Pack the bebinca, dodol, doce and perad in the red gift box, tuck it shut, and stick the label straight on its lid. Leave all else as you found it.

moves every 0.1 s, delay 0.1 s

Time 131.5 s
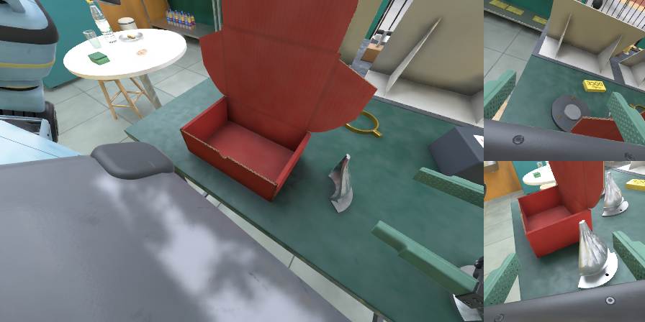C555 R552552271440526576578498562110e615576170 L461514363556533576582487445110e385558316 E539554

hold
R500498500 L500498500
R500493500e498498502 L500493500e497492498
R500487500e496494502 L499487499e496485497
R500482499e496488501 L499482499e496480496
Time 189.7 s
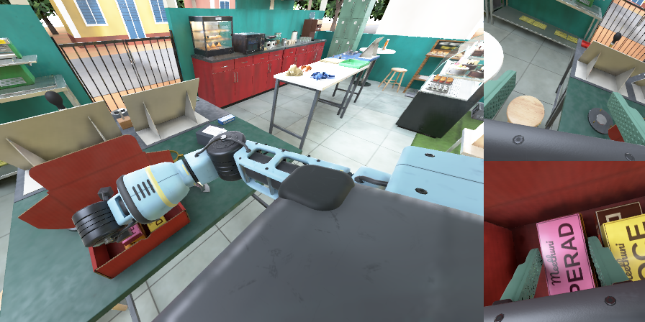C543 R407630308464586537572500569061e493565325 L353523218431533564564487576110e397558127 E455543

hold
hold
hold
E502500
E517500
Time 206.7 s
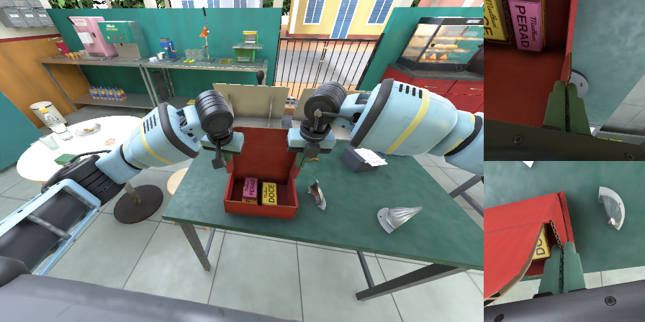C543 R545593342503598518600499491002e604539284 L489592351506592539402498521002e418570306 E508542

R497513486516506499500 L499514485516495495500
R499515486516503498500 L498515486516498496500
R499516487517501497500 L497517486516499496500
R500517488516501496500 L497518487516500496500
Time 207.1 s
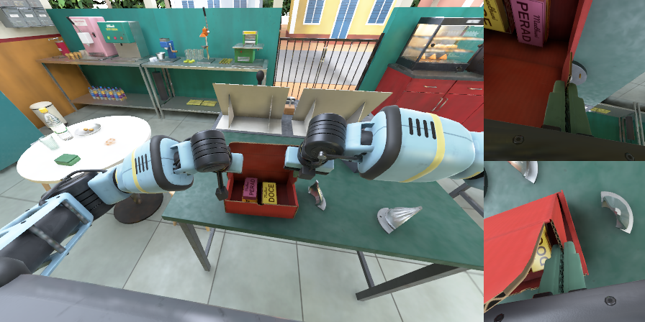C542 R543599336506589546599502483002e611542280 L489598345509576565401500513002e410580300 E508542

R500518490516501496500 L497519488515500496500
R500519491516501496500 L497520490515500496500
R501520492517501497500e497517503 L497521491515500496500e488518485
R501520494517501497500 L497522492515500496500e490517485
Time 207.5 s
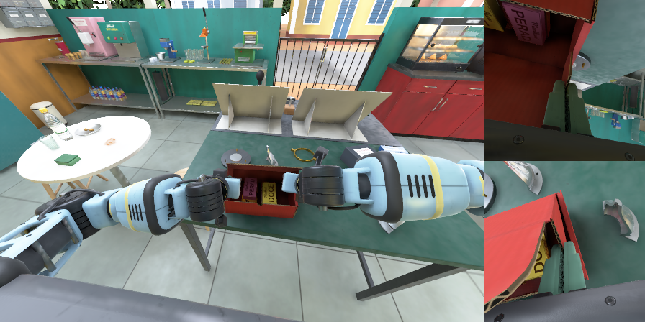C542 R542606331509573568599502484002e611549280 L488605340512554583401502513002e405588294 E508542

R501519496516501497520 L497521493514500496519e492517484
R501512498509502498500 L498514496507500497500
R499505499502501499500 L499506499
hold
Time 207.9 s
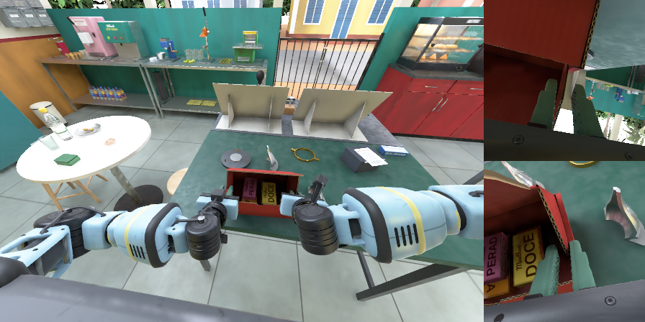C543 R542612329512558580599503483022e610555281 L487611338514539591401503514022e403593289 E508542

L500501500
L500500500500500500500
hold
hold
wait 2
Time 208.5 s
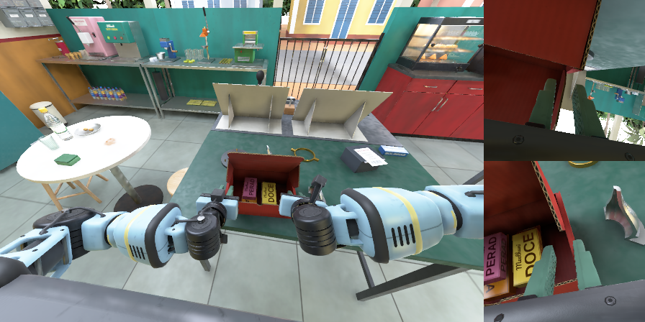C543 R542612329512559580599503483022e609555281 L487612338514539591401503514022e403593289 E508542

hold
R499500499
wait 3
R499493490 L498495488
R499486481 L494491479
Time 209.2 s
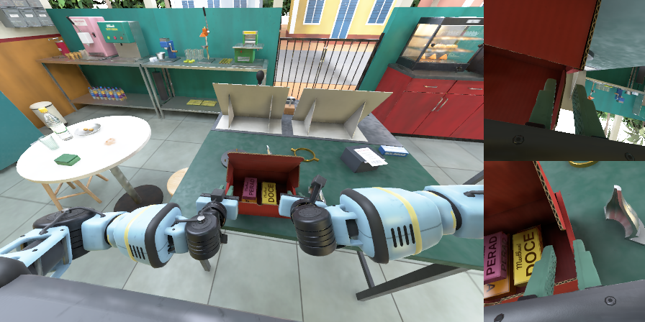C543 R542612328512559580599503483022e609555281 L487611337514539591401503514022e403593289 E508542

R510487481 L484492483
R519492484500501499492 L473494493502502501503e471487490
R506493482498504496500e494492505 L468493504508510507500e454474484
R482491478496507493493e460484528 L470491511514519512506e445464477
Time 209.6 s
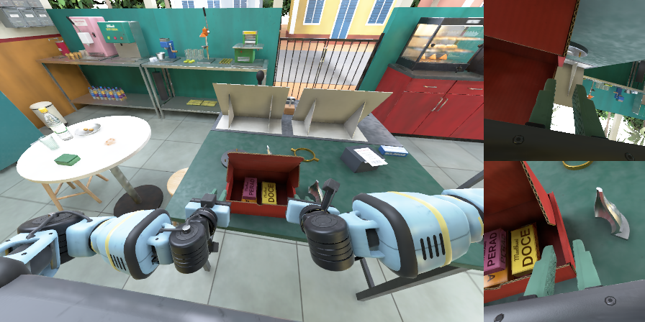C542 R547607320514559579598502482014e612552280 L479608332516537592401501517022e390588284 E508542

R460488479497506495500e436474538 L476489513514524510500e447458473
R448485481500504500493e427465534 L485487512509527507509
R444482485501501505500e429458523 L494485510506528505500
R445478490501497506500e437453510 L500483508505528503503
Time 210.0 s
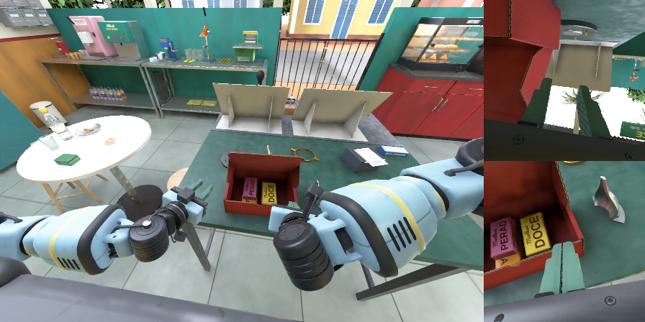C543 R529601311521560577597498475000e583538293 L470603337544525586415482549031e371570273 E508542

R453471503500491503500e463456499 L503482507504529501500
R463467514498486499500 L505481506504529500503
R480478513498489498500 L509480504504529498500
L511479503504529496503
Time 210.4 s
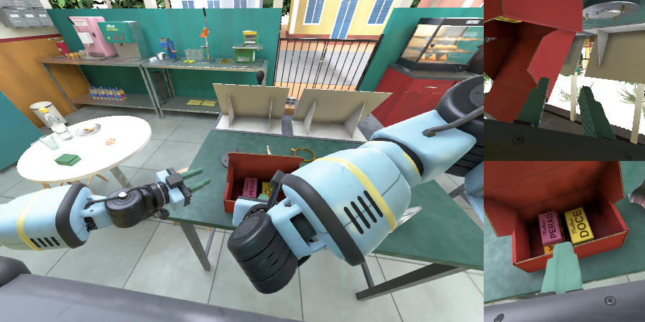C542 R512591313510561578599500487000e574525292 L471596340572522565439477575037e366563269 E508542

R499499501 L511481502505529495500e508524504
L511480501506528493500
L511479501507528489500
L512480500508527487500
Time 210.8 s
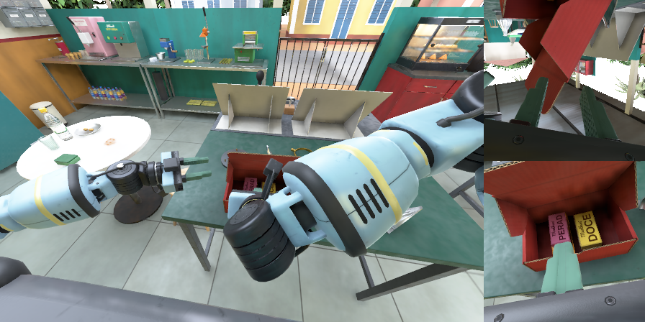C543 R510588314507561579600500491000e574524292 L476586340596510526478472594040e371573272 E508542

L513484500510526486500
L513487500513524484500
L515490500516520481500
L516493501518516480500
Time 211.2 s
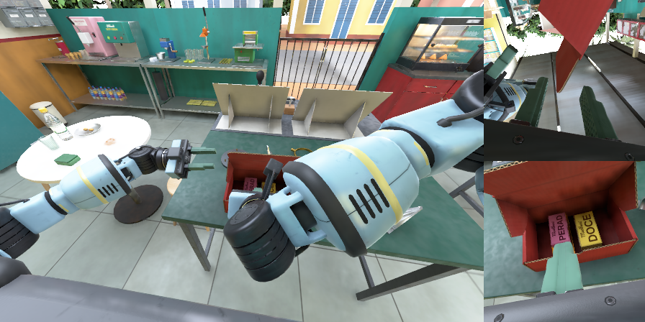C543 R510589314507561579600500491000e574524292 L481579341598487488506458590040e388585284 E508542

L511497500512509487500
hold
hold
hold
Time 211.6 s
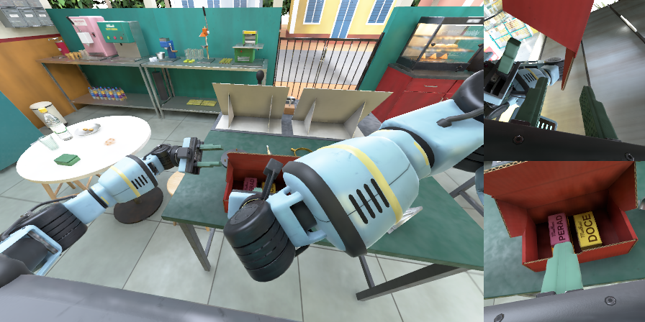C543 R510588314507561579600500491000e574524292 L485578341593475474508444583040e395589288 E508542

L513497497
L524494494
L523493493
L515496495
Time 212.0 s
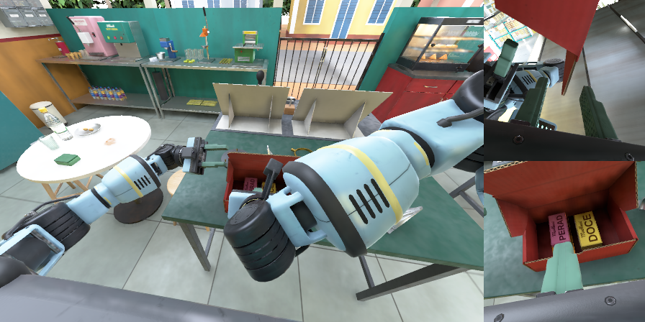C543 R510589314507561579600500491000e574524292 L491576339593475474508444583040e398589289 E508542

L507498497
L502500499
hold
L500501500500501500460
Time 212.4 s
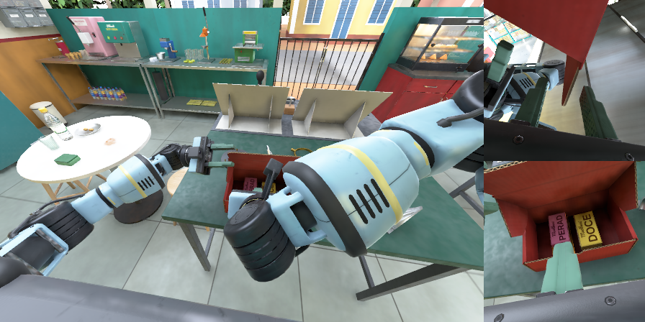C543 R510589314507561579600500491000e574524292 L494576338594475475508444583040e398589289 E508542

L500500500
hold
hold
hold
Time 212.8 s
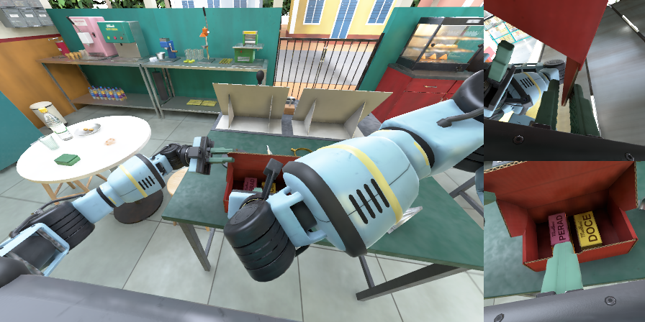C543 R510589314507561579600500491000e574524292 L494576338593475474509444583003e399589289 E508542

hold
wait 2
L500503496508500499500
L500506493517500498500
L499509490525500497500
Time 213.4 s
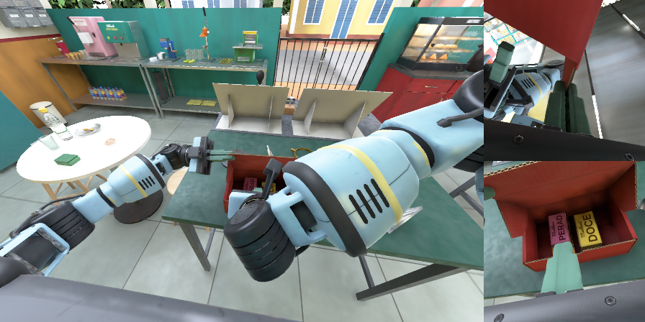C543 R510589314507561579600500491000e574524292 L494577337593477472508437578002e399590289 E508542

L499512489531500497500
L499514490534500496500
L499516491535499496500
L500517493537499496500
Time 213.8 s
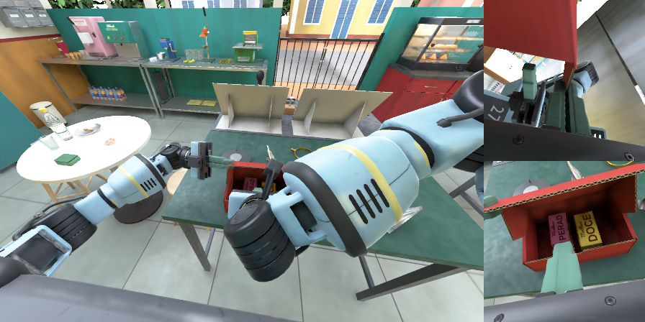C542 R510589314507561579600500491000e574524292 L494582333592488464504409542002e400591289 E508542

L500518495537500496500
L500518498537499496500
L500518499536499495500e498501498
L500518502536499495500
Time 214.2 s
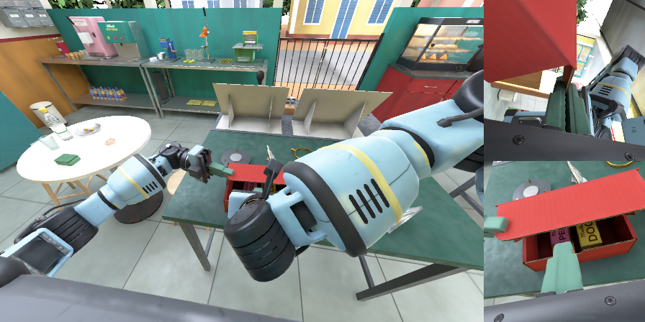C542 R510589314507561579600500491000e574524292 L494590330592504461499401488002e399592288 E508542

L501517504536499496500
L501515506533499496500
L501513506529500496500
L501510505523500497500
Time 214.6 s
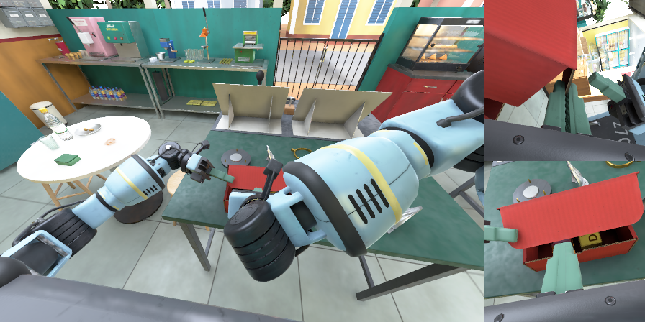C542 R510589314507561579600500491000e574524292 L494596332593518467494419441002e399593287 E508542

L500506504513500498500
L500498498492500500500
L499490493471499502500
L499484491457500504500
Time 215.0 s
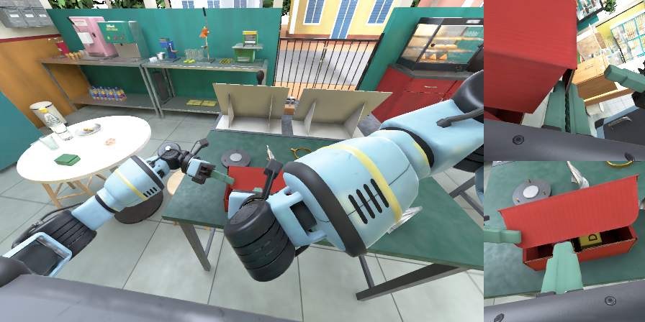C542 R510589314507561579600500491000e574524292 L494597332593519467494421438002e399593287 E508542

L499481493455500504516
L500487496471500502500
L500495499490500500500
hold
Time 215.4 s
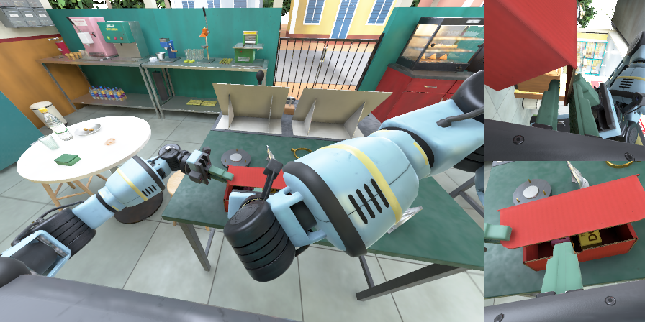C543 R510589314507561579600500491000e574524292 L493591329592505461498401484018e399593287 E508542

L500500500500500500500
hold
hold
L492497503494500501500
L483495507490500501500
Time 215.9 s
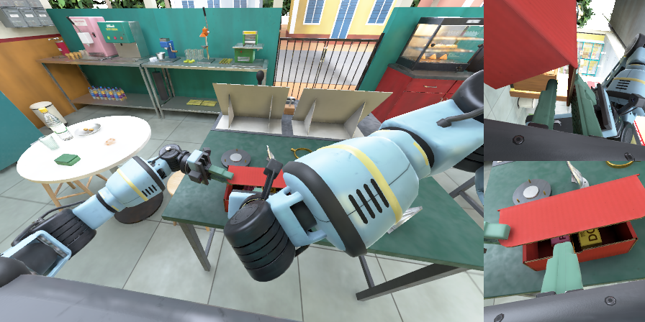C543 R510589314507561579600500491000e574524292 L493591329592504461498401486018e398593287 E508542

L476497510493500501500
L474499514497499502494
L478502531501496510500
L485505548504493518495
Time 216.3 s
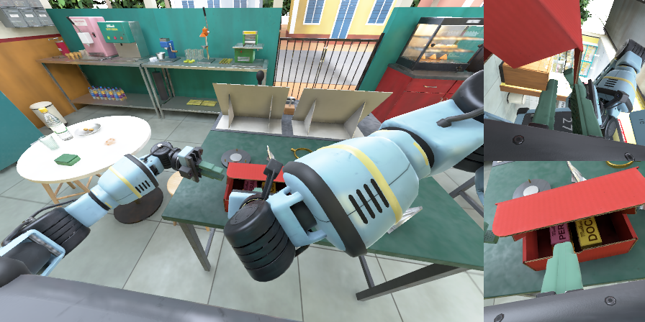C542 R510589314507561579600500491000e574524292 L483590335593504463502400495012e396588289 E508542

L502506557505490522500
L519509556505489523495
L536513543506488525500
L548517526507487527500
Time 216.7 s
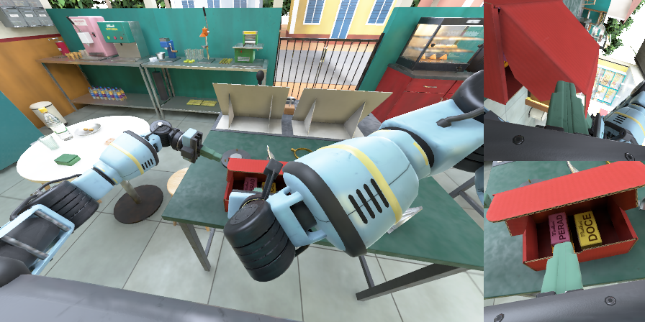C543 R510589314508561579600500491000e574524292 L485593358590536477535407491000e407576301 E508542

L553519504507487525500
L549518489506488520500
L531512488504492512500
R500500500
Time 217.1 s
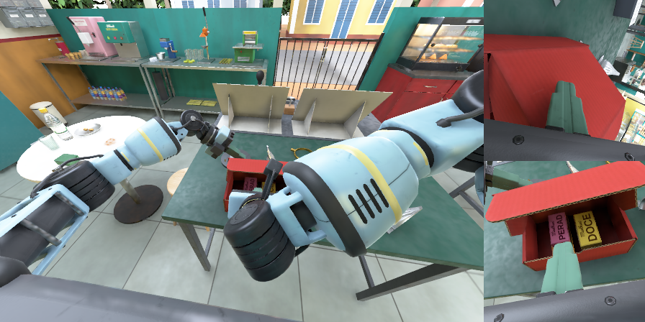C542 R510589314507561579600500491000e574524292 L506601360576565496565424493000e413570305 E508542

hold
hold
hold
R500500500499500500500 L501502500
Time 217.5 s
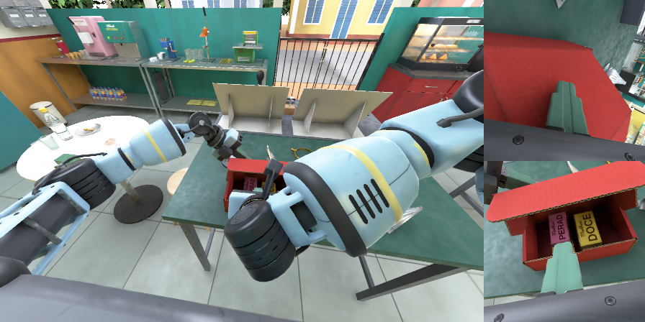C543 R510589314507561579600500491000e574524292 L507601359575567498566425493000e413570305 E508542

R500499500498500500500 L501504501
R500499501497500501500 L501506497
R500499502497500501500 L500507492
R500499503497499500500 L500506491
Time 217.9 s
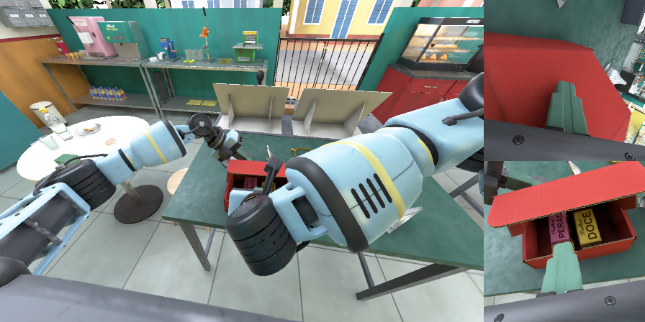C543 R510588314507564576600500491000e576524291 L507602358575566498566425493000e412571304 E508542

R500499503497499500500 L500505493
R500499504498500501500 L500505494
R501500505498500501500 L499506494
R501504505497500500500 L499506493
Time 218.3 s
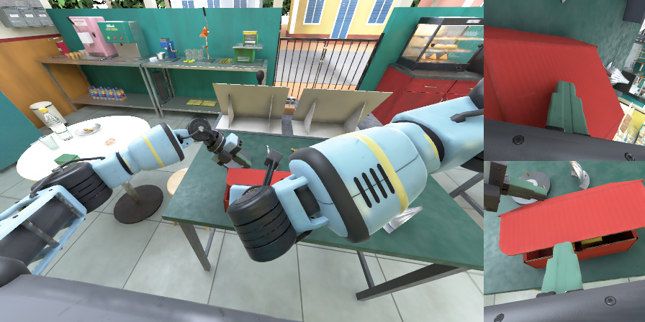C543 R510588316506567574600500492000e578524291 L507604356575566498566425493000e410572304 E508542

R500509506497500500500 L499506494
R500519505e498509503 L500504495
R500527503e497514505 L500503497
R500526503e497516505
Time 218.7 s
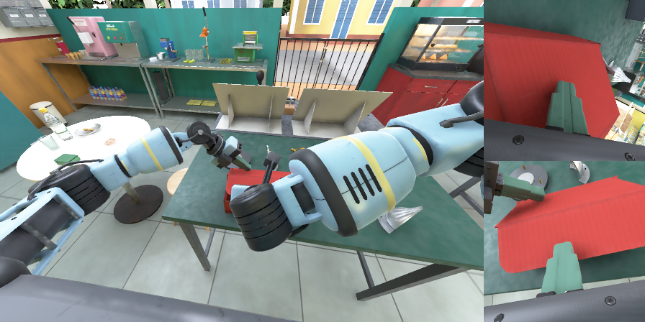C543 R510596318506569572600500492000e578528292 L507605354575566498566425493000e409573303 E508542

R501522505e497513503 L500502498
R501519507 L500502498
R501517509 L500502498
R501515510 L500503498
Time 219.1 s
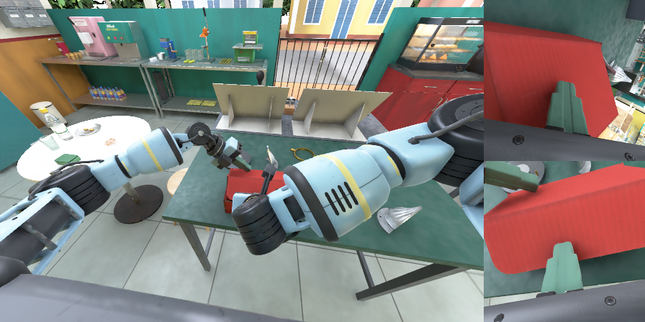C542 R511605321506569572600500492000e577534294 L507606354575566498566425493000e409573303 E508542

R501513511 L500502498
R501511511 L500503497
R502510510 L500503497
R502508510 L500503497499501501500
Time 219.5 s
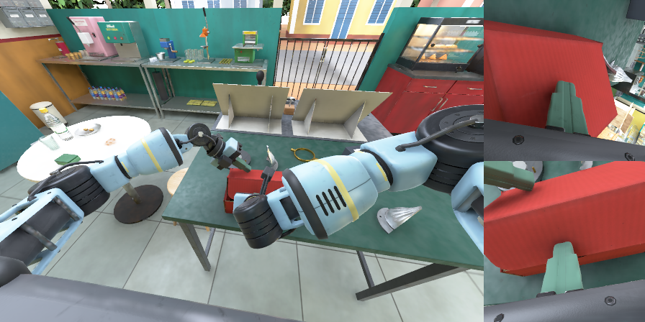C542 R511610325506569572600500492000e577537294 L507606354575566499566425493000e409573303 E508542

R501507509 L500503496
R501506508 L500504496
R501507506 L499505495
R500508502 L499506495
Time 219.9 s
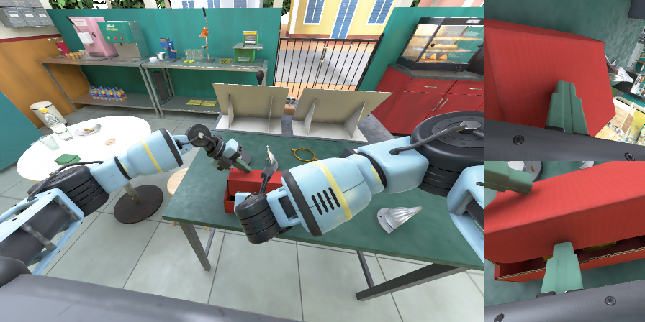C543 R511613327506569572600500492000e577539294 L507607353575567498566426493000e409574302 E508542

R500508500 L499507494
R500505498e497500501 L499508494
R500501496 L499508494
R499498491 L499509494
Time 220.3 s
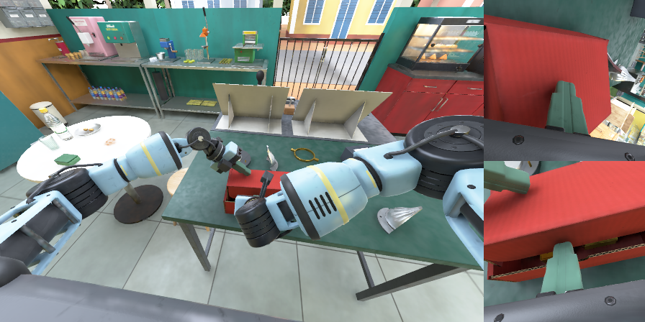C543 R511615326506570572600500492000e576540295 L506609352575567498566426493000e408575301 E508542

R498497488 L499509494
R498497487 L499511494
R499496486500500499512 L499511495
R499493484 L500511496
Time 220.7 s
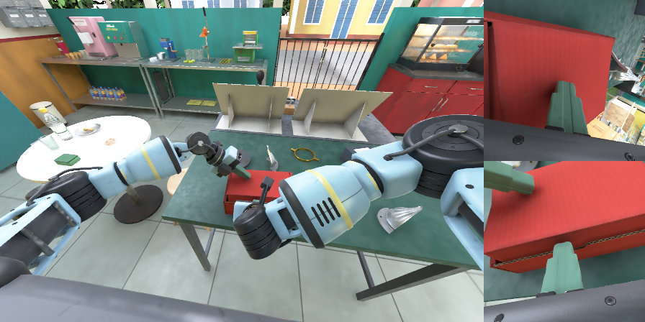C543 R511614320506569572600500492000e575540295 L506613350575567498566426493000e407576301 E508542

R498488483500500500534 L500511496
R498483483 L500511497
R498479485500500500530e499485499 L500511497
R499477489e500483498 L500509498
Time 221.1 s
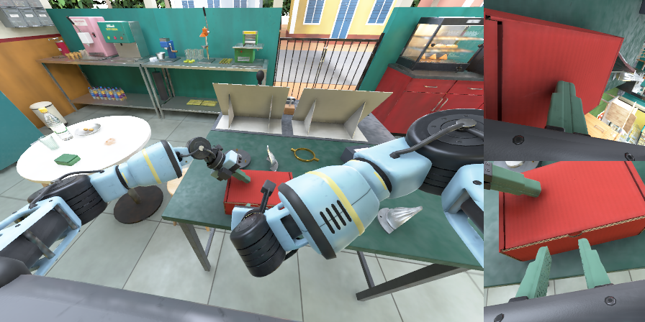C543 R510607313506569572600500492048e574536294 L506616349575567498566425493000e407578300 E508542

R499478493e500485497 L500509498
R499487497
R500496500
hold
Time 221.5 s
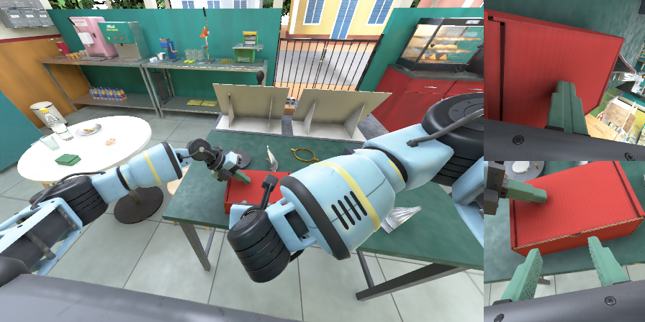C542 R510601311506569572600500492056e575532294 L506617350575566498566425493000e407579300 E508542

hold
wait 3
R500500502
hold
hold
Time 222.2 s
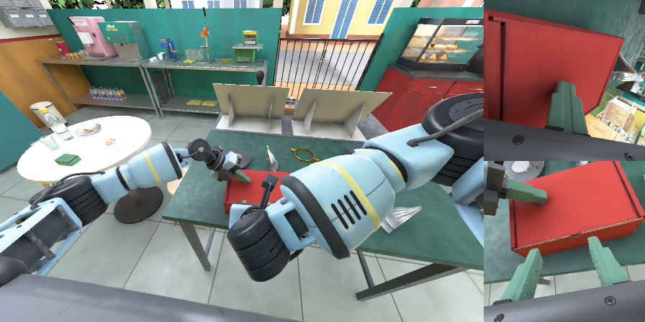C542 R510601312506569572600500492056e575532294 L506617350575566498566425493000e407579300 E508542

hold
E491500
E468499
E434498
E403496
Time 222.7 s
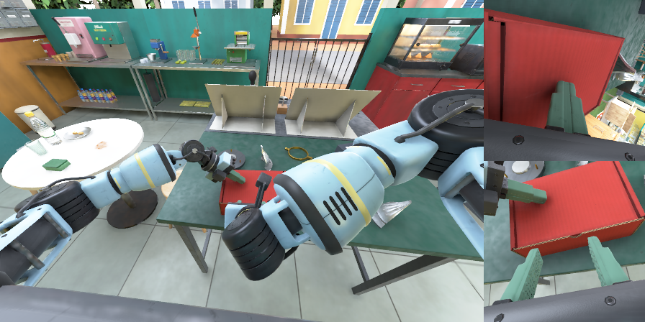C542 R500601312498569572600500503056e567532302 L492617350575566507566425500000e400579289 E501542

E385496
E384496
E402496
E436497
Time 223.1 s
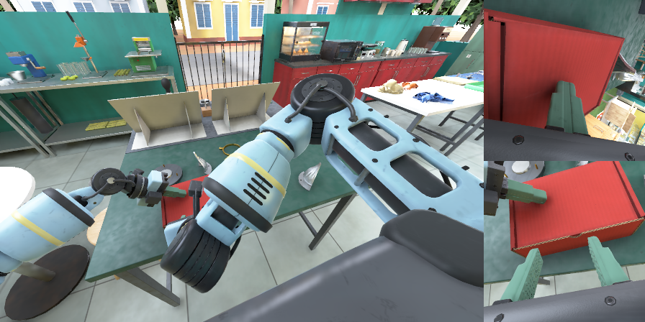C541 R461601302465569563587500549056e525533324 L437617332563566541558425531000e383579234 E473541

hold
hold
hold
hold
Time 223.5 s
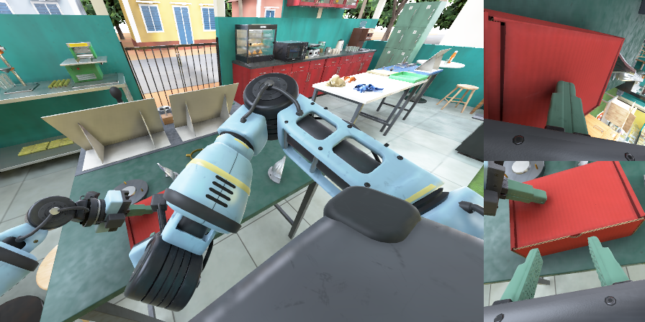C541 R453602297458569558581500559056e514533326 L426617324558566548555425537000e383579221 E467541

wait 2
R517497521504498493500 L501501498499500500510
R533494542507495487500e538479515 L500492498499500500540
R539493550508493485500e548476516 L497478497499501501540
R539494548508491484500e551478513 L491468495499501501540
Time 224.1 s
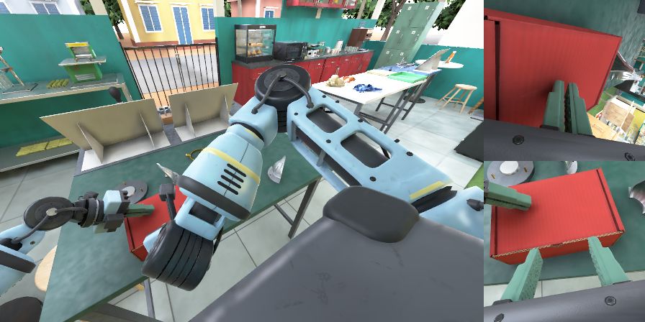C541 R463600309463570562577486562056e528526331 L426614322558566547554425538019e382577220 E467541

R538494547508489484500e555479510 L485462498500500500530
R537495547507487485500e560482507 L483464502
R537496547506485485500e566491506 L482465506
R537495547506484486500e575508505 L482465508
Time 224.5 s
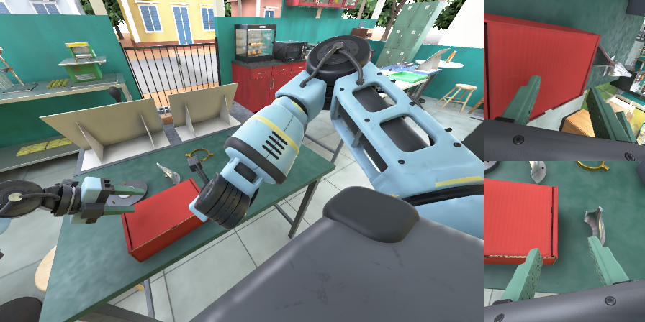C541 R479597330468570564558462572056e555519335 L420599322558566547555425538056e380569221 E467541

R538498547505483486500e582529502 L489482504e499488505
R537496548506482487500e581533494
R537495548506481488500e571523484 L500498500
R537497546506481488500
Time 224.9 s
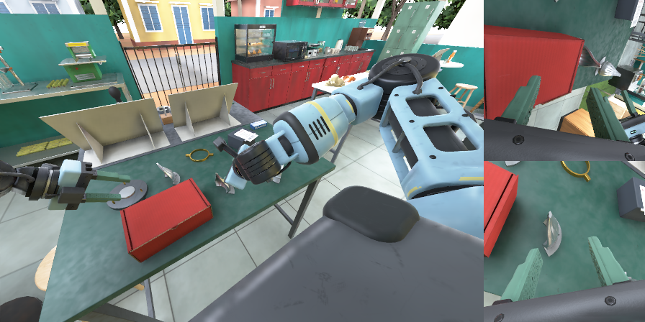C541 R494596351465571561529446579056e588531332 L416591324558566547555425538056e379566222 E467541

R536496546506480489500
R535497546505480490500
R535497546506481491500
R534498544506482491500
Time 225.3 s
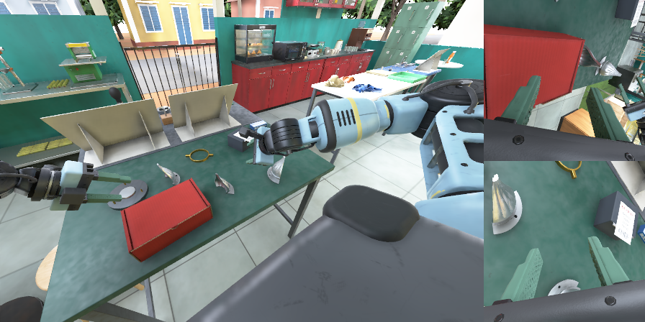C541 R510594372459572556497437578056e607536323 L416592324558566547555425538056e379566222 E467541

R533499542506483492500
R531499541506484493500
R532501541506486494500e507511495
R533503542506487495500e503512498
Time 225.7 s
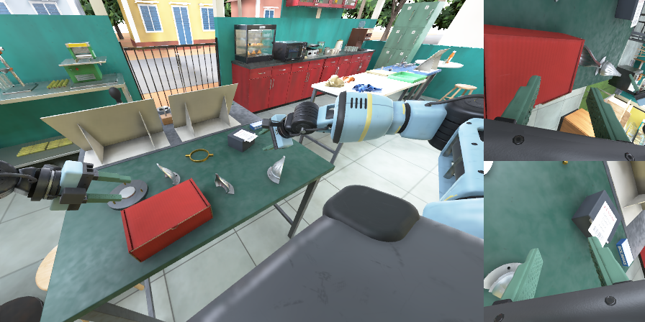C541 R524594391454572552471433568056e613540319 L416592324558566547555425538056e379566222 E467541

R534506542505487495500e498512502 L500501500
R534507544506488495500e494508505
R535514545506490495500
R534518545506493496500
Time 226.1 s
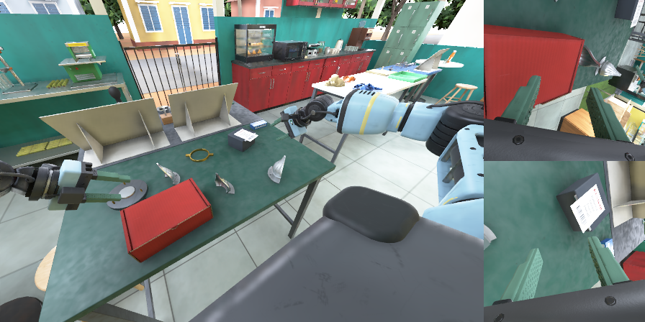C541 R539596409450572549455430556056e610543321 L416591324558566547555425538056e379566222 E467541

R527517536505496497500
R514509518503498498500
hold
R499500499501500500500
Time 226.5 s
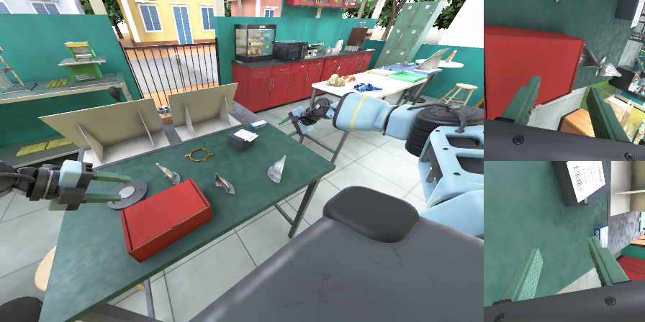C541 R548602421450571550450429550056e606546324 L416591324558567547555425538056e379566222 E467541

hold
R500501500
hold
B500500501
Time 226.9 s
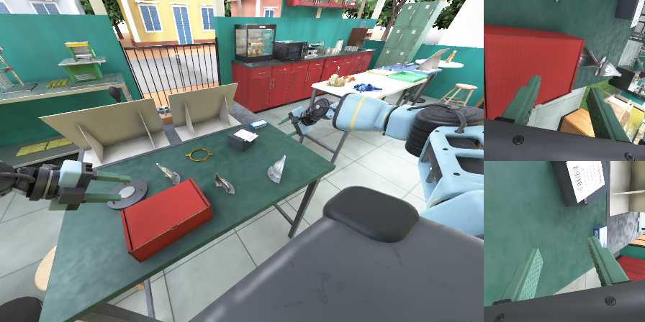C541 R548602421450570550450429549056e606546324 L416591324558566547555425538056e379566222 E467541

B504499510
B512498526
B518497539
B518497540
